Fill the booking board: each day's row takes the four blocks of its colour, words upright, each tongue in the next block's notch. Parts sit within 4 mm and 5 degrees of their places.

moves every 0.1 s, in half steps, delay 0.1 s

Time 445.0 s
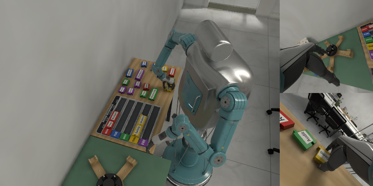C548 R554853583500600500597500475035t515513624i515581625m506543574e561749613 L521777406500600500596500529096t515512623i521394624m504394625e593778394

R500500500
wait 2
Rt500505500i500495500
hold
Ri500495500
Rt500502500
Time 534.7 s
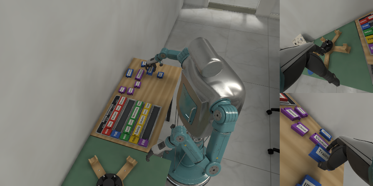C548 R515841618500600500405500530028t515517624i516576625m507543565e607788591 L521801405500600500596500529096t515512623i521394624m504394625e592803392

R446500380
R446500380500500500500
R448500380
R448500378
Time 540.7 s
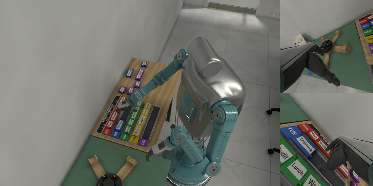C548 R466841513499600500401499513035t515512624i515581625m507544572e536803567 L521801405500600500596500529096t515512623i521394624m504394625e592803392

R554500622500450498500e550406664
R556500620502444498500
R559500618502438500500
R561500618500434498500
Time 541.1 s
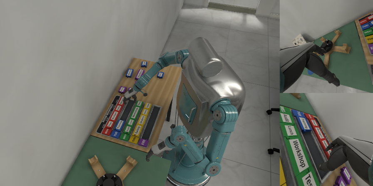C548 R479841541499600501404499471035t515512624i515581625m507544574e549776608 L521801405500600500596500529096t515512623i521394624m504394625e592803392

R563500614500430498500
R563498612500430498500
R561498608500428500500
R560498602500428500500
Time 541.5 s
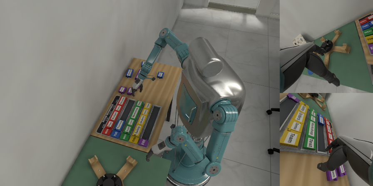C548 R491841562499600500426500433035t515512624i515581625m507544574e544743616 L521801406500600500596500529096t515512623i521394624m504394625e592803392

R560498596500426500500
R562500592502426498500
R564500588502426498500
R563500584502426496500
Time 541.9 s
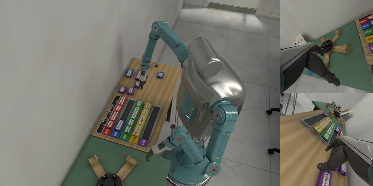C548 R504841581498600500471499404035t515512624i515581625m507544574e531726608 L521801405500600500596500529096t515512623i521394624m504394625e592803392

R561500580502426498500
R559500576502426498500e485510491
R559502574500426498500e487510491
R557504572500426498500
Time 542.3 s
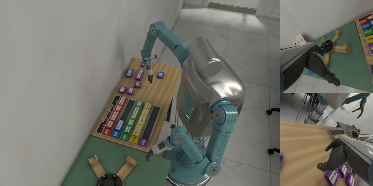C548 R518840600500600500530500405035t515512624i515581625m507544574e526727605 L521801405500600500596500529096t515512623i521394624m504394625e592803392

R556508568502428500500e500512502
R558514566502428500500e515514513
R556518562500428500500e523518520
R550522557500434500500e525518520
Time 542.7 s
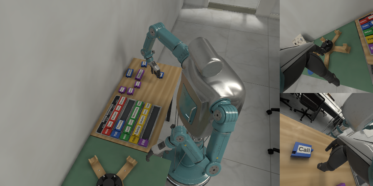C548 R529842612500600500570500429035t515512624i515581625m507544574e527730607 L521801405500600500596500529096t515512623i521394624m504394625e592803392

R543524549502442500500e521516515
R534520534502458500500e517512511
R521514519502472500500e513508509
R507506508
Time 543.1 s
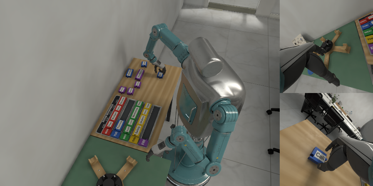C548 R539847623500600500594500465035t515512624i515581625m507544574e533733610 L521801405500600500596500529096t515512623i521394624m504394625e592803392

R502502502
hold
R500500500500500500500
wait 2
R500504498
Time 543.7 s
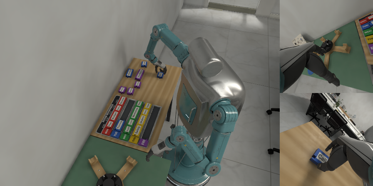C548 R540847624500600500595500469035t515512624i515581625m507544574e533734611 L521801405500600500596500529096t515512623i521394624m504394625e592803392

R500512498e515514511
R500518498
R500520500
R500520500e525526514
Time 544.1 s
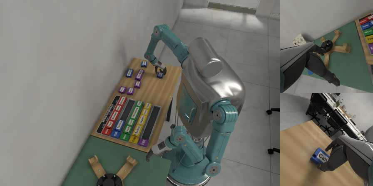C548 R540849623500600500595500469035t515512624i515581625m507544574e535736612 L521801405500600500596500529096t515512623i521394624m504394625e592803392

R500518500e533528516
R500512502
hold
R498502500
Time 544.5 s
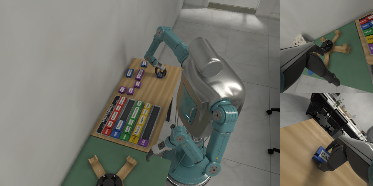C548 R540853623500600500595500469035t515512624i515581625m507544574e541741615 L521801405500600500596500529096t515512623i521394624m504394625e592803392

hold
hold
Rt500503500i500497500
Rt500505500i500495500
Ri500495500
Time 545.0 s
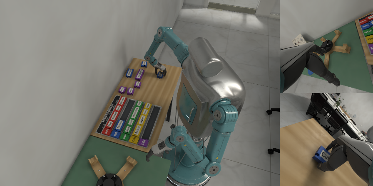C548 R540853623500600500595500469035t515513624i515580625m507544574e541741615 L521801405500600500596500529096t515512623i521394624m504394625e592803392

Rt500504500i500495500
hold
Rt501510499i501491499m500500498
Rt501516497i502486497m500500497
Rm500500497
R500496498t501516497i501484497m500500497
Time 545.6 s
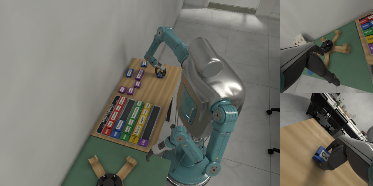C548 R539853623500600500595500469029t515516625i515576625m507544572e541741615 L521801405500600500596500529096t515512623i521394624m504394625e592803392

R500476498m500500497
R498456498500504500500m500500497
R489452491500516500500m500500497
R477460480500530500500
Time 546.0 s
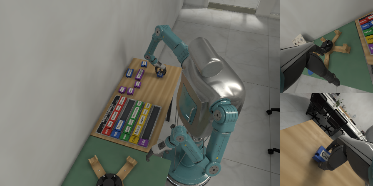C548 R539848623500600500595500468029t515517624i515576625m507544568e536735612 L521801405500600500596500529096t515512623i521394624m504394625e592803392

R464468466500550500500m500500497
R451474453500568500500
R443486446498576500500m500500497
R443494444498576500500
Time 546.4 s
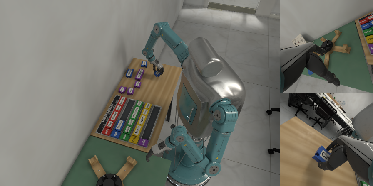C548 R531841615500600501574501433029t515517624i515576625m507544565e535730611 L521801405500600500596500529096t515512623i521394624m504394625e592803392

R444500442500574500500
R444500440500574500500
R444500438498576500500
R444500436498576500500e502492500
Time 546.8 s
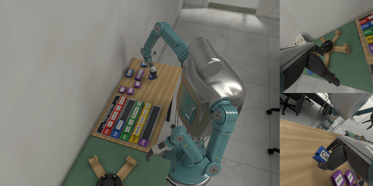C548 R519840603500600501528500404029t515517624i515576625m507544563e537730612 L521801405500600500596500529096t515512623i521394624m504394625e592803392

R444500434500574502500e500486498
R442500430500574502500
R441502426500576502500
R443502426500572502500
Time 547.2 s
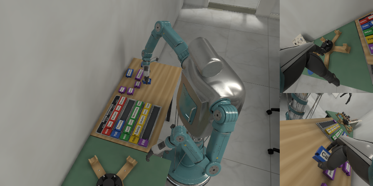C548 R506841589500600500473500404029t515517624i515576625m507544563e538728612 L521801405500600500596500529096t515512623i521394624m504394625e592803392

R452500435500562500500
R460500443500552500500
R463500448500546502500t499516497m500501499
R469500454500538502500
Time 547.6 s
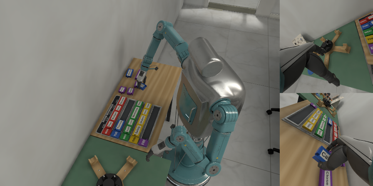C548 R497841576501600500434501424029t515517624i515576625m507544563e543733615 L521801405500600500596500529096t515512623i521394624m504394625e592803392

R473500456500530500500
R473500460500528500500
R472498462500528502500
R472498462500528502500t502515498
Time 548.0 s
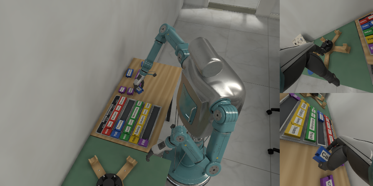C548 R492841568501600500420501440029t514517624i515576625m507545562e545740617 L521801405500600500596500529096t515512623i521394624m504394625e592803392

R465498446500538502500
R449500415500556502500
R439500390502568502500
R437500382502568500500e441646418
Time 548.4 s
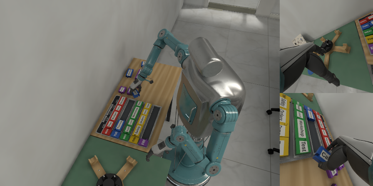C548 R482841552500600500404500472029t514517624i515576625m507545562e540761611 L521801406500600500596500529096t515512623i521394624m504394625e592803392

R442500378500562500500e435636390
R446502374500556500500e435620366
R454506379502548500500
R461512387502538500500
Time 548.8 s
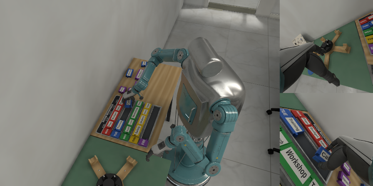C548 R472841530500600499401501511029t514517624i515576625m507545562e529781593 L521800405500600500596500529096t515512623i521394624m504394625e592803392

R470516408502526500500
R480514437500516502500
R490508465500508502500
hold
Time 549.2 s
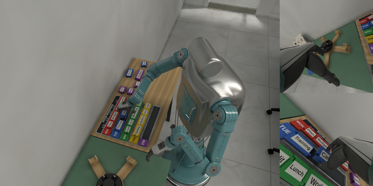C548 R465844511500600500405500531029t514517624i515576625m507545562e522792569 L521801405500600500596500529096t515512623i521394624m504394625e592803392

hold
hold
R500500500
hold
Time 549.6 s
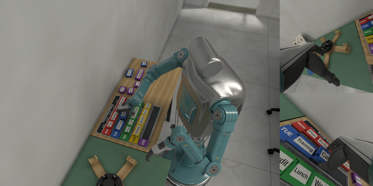C548 R464844509500600500405500532029t514517624i515576625m507545562e522792566 L521801405500600500596500529096t515512623i521394624m504394625e592803392

R498502500500502500500
R498506500498502500500
R498508500
R500510500
R500512500
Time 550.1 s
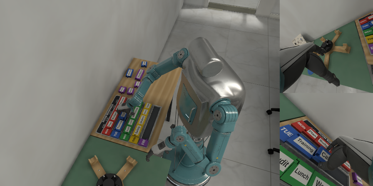C548 R464845509500600499406500533029t514517624i515576625m507545562e522793566 L521801405500600500596500529096t515512623i521394624m504394625e592803392

R502514500
R502512500
R500512498
R500512498
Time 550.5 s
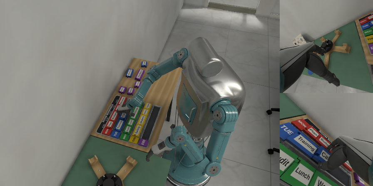C548 R464848509500600499406500533029t514517624i515576625m507545562e523794566 L521801405500600500596500529096t515512623i521394624m504394625e592803392

R500512498
R500510500
R498510500
R498510500
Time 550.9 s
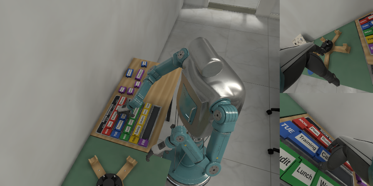C548 R464850509500600499406500533029t514517624i515576625m507545562e523794565 L521801405500600500596500529096t515512623i521394624m504394625e592803392

R500506498
hold
hold
R500500500
hold
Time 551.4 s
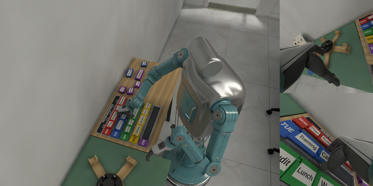C548 R464851509500600499406500533029t514516624i515576625m507545562e523795565 L521801405500600500596500529096t515512623i521394624m504394625e592803392

hold
hold
R500500500
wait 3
Rt502514498i502487498
Rt501506499i501495499
Rt500499500i500501500
hold
Rt500498500i500501500
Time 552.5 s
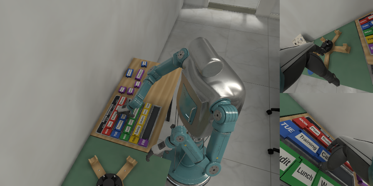C548 R464851509500600499406500533031t514515624i515577625m507545562e523794565 L521801405500600500596500529096t515512623i521394624m504394625e592803392

Rt500498500i500502500
Rt500497500i500503500
hold
R500498500m500500501
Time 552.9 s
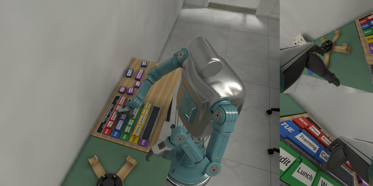C548 R464851509500600499406500533035t514513624i515580625m507545562e523795565 L521801405500600500596500529096t515512623i521394624m504394625e592803392

R500482500
R500464500
R500468500m500499504
Rt500501500m500500506
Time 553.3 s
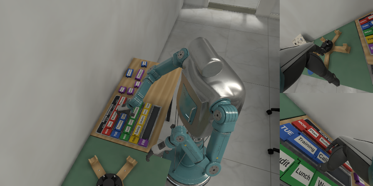C548 R464846508500600499406500533036t514512624i515581625m507545563e523794566 L521801405500600500596500529096t515512623i521394624m504394625e592803392

Rm500500506
Rt501501500m500500506
Rm500499505
hold
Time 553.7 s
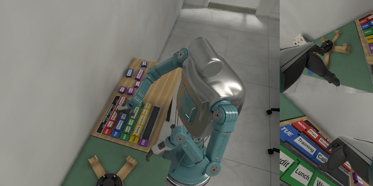C548 R464845509500600499406500533035t515512624i515581625m507544572e522793566 L521801405500600500596500529096t515512623i521394624m504394625e592803392

Rm500499502e521522489
Re539538478
R500500500e546544471
Re544540467
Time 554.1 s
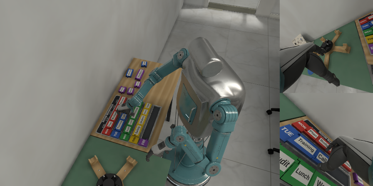C548 R464845508500600499406501533035t515513624i515581625m507543574e529799562 L521801405500600500596500529096t515512623i521394624m504394625e592803392

Re544538463
Re547534459
Re543528459
hold
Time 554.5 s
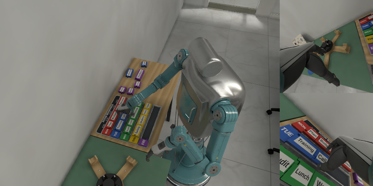C548 R464845508501600499406501533035t515513624i515581625m507543574e536805556 L521801405500600500596500529096t515512623i521394624m504394625e592803392

hold
hold
R501486518
R503474542
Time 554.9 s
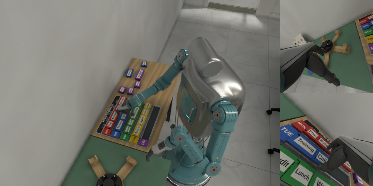C548 R464845509500600499406500533035t515513624i515581625m507543574e539807553 L521801405500600500596500529096t515512623i521394624m504394625e592803392

R505476578500498500500
R507484607
R508490621500498502500
R508496623502496502500
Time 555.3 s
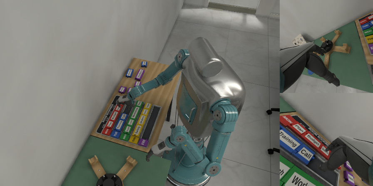C548 R465841526500600499405500532035t515513624i515581625m507543574e542806565 L521801405500600500596500529096t515512623i521394624m504394625e592803392

R508500623502496502500
R508502623
R508500623500498500500
R508500623500496500500e541448585
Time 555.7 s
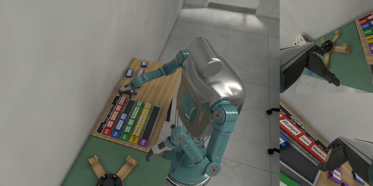C548 R467841552499600500405499530035t515513624i515581625m507543574e551801584 L521801405500600500596500529096t515512623i521394624m504394625e592803392

R508500623502496502500e539442579
R508500623
R508500623502498502500
R508500623
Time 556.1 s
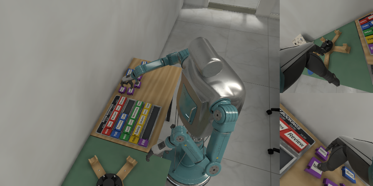C548 R469841578498600500404498528035t515513624i515581625m507543574e559789601 L521801405500600500596500529096t515512623i521394624m504394625e592803392

R508500623500496500500
R508502623500496500500
R508508623502498502500
R508514621502498502500
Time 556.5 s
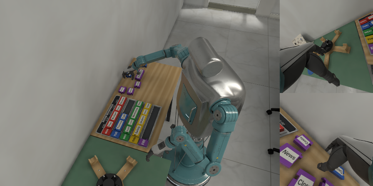C548 R471841604497600500403497525035t515513624i515581625m507543574e565778610 L521801405500600500596500529096t515512623i521394624m504394625e592803392

R509522611
R508526597502498500500
R505524570
R503516544
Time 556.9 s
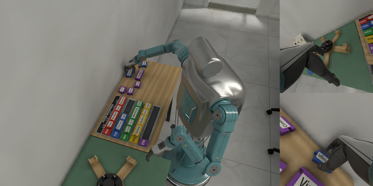C548 R473846628496600501403496523035t515513624i515581625m507543574e564770614 L521801405500600500596500529096t515512623i521394624m504394625e592803392

R501510520500500502500
hold
R500500500500500500500
hold
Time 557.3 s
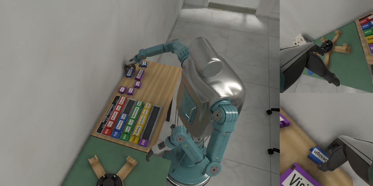C548 R473847630496600501403496523035t515513624i515581625m507543574e563770614 L521801405500600500596500529096t515512623i521394624m504394625e592803392

R500500500
R500504500
R498510500
R496516498
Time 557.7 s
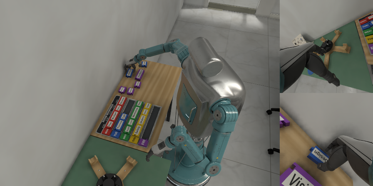C548 R473848630496600501403496523035t515513624i515581625m507543574e562770614 L521801405500600500596500529096t515512623i521394624m504394625e592803392

R498520498
R500520500
R500518500
R500514500
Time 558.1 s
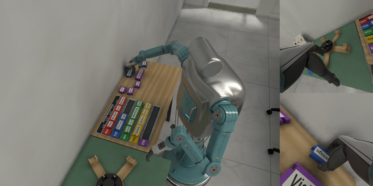C548 R472851630496600501403496523035t515513624i515581625m507543574e561772613 L521801405500600500596500529096t515512623i521394624m504394625e592803392

Re494498502
R500502500
hold
hold
